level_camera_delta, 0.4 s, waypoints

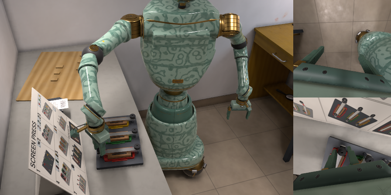R -190 884 793, 1 100 1, -65 0 76, 33. L 572 1217 1361, 0 100 -1, -100 0 -2, 110. Base. Camera 1744, 0 61 79, 100 0 0

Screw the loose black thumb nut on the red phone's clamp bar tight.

R500499500500394499500 L500500500 B500500500
